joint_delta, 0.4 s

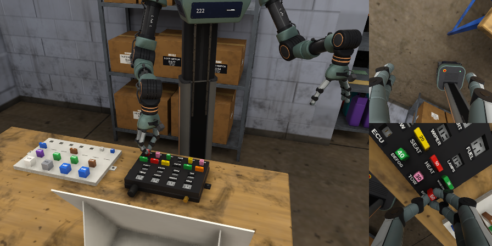R joints 6 16 87 10 -90 59, 464 -366 52, 6 -10 -99, 49 -86 12, 0, tips 0 -9 145, 12 12 147, -12 5 145. L joints 22 20 93 21 -115 91, 511 353 204, 0 0 -100, 0 -100 0, 126, tips 0 75 145, 12 -74 147, -12 -74 147. Torso joints 916. Base. Camera 1396 -466 678, -85 22 -48, 24 97 1

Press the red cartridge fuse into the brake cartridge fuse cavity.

R500499496499503499499t500520489i500477489m500489494 B500500500
